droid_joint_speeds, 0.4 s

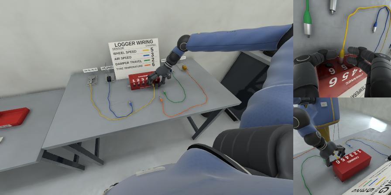R joints 112 67 -121 114 -50 22 52, 678 -315 894, 6 54 -84, 1 84 54, 26, tips 0 -25 158, 15 23 160, -15 23 160. Torso joints 622. Camera 128 -38 1436, 62 -25 -74, -38 -93 0

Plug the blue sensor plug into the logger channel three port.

[0.13, -0.02, -0.03, 0.06, -0.10, -0.01, 0.07, 0.83, 0.000, 0.000, 0.000, 0.000, 0.000, 0.000, 0.000, 0.000, 0.000, -0.001]
